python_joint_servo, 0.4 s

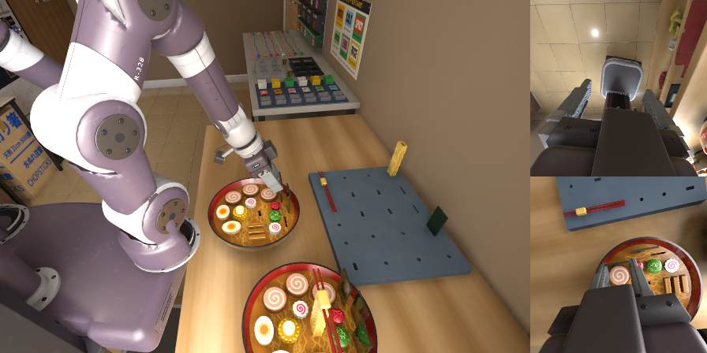R joints 24 -7 35 126 -68 23 118, 293 -383 128, 8 -44 -89, -98 -19 0, 39. L joints -21 -3 44 105 0 34 21, 341 78 104, 0 0 -100, 0 -100 0, 94. Torso joints 654. Base. Camera -208 -423 594, 74 10 -67, 10 -99 -3
right.servo_j([0.420, -0.120, 0.619, 2.203, -1.191, 0.409, 2.066])
right.gripper.move(0.039)
left.servo_j([-0.374, -0.049, 0.764, 1.838, 0.002, 0.588, 0.372])
left.gripper.move(0.094)
torso.move(0.654)
base.move(0.000, 0.000, 0.000)

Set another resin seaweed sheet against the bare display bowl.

right.servo_j([0.416, -0.126, 0.630, 2.198, -1.201, 0.413, 2.081])
right.gripper.move(0.051)
